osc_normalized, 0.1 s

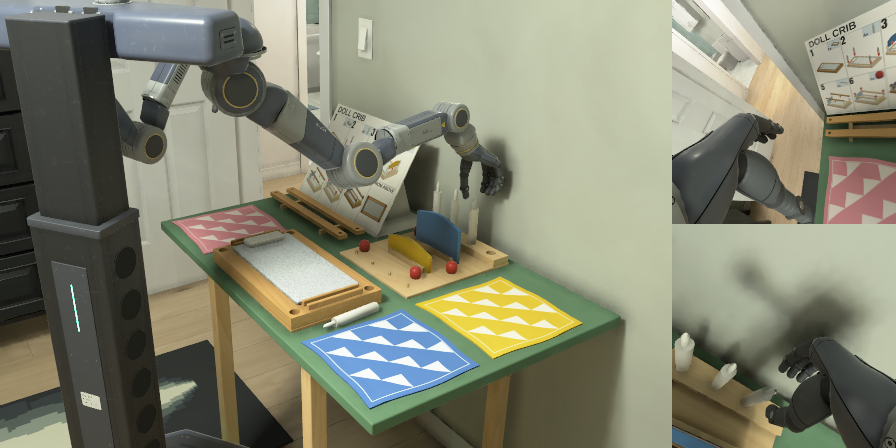R 609 -573 169, 0 0 -100, 82 -57 0, 46, tips 15 16 125, 21 77 125, 4 77 125, -13 78 122, -28 80 109. L 582 110 337, 2 1 -100, -100 -1 -2, 96, tips 15 12 123, 21 -106 124, 4 -106 125, -13 -107 122, -28 -104 102. Base. Camera -1029 -873 783, 85 35 -40, 38 -93 0

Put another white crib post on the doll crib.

[0.000, 0.000, 0.000, 0.000, 0.000, 0.000, 0.04, 0.000, 0.000, 0.000, 0.000, 0.000, 0.000, 0.000, 0.000, 0.000, 0.000, 0.000, 0.000, 0.000, 0.000, 0.000, 0.000, 0.000, 0.000, 0.000, 0.000, 0.000, -1.00, 0.000, 0.000, 0.000, 0.000, 0.000, 0.000, 0.000, 0.000, 0.000, 0.000, 0.000, 0.000, 0.000, 0.000, 0.000, 0.000, 0.000, 0.000]
